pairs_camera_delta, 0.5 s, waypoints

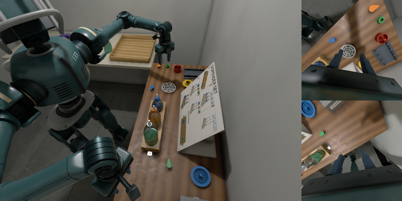R -92 248 479, 6 65 76, -49 68 -54, 52. L 89 -255 992, 5 66 75, 88 -39 28, 52. Base. Camera 1624, -5 -65 -76

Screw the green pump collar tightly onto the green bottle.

R: position x=+0 y=+0 z=+0 | L: position x=+28 y=-60 z=+120 rotation rx=-2.1 ry=-32.4 rz=-37.6
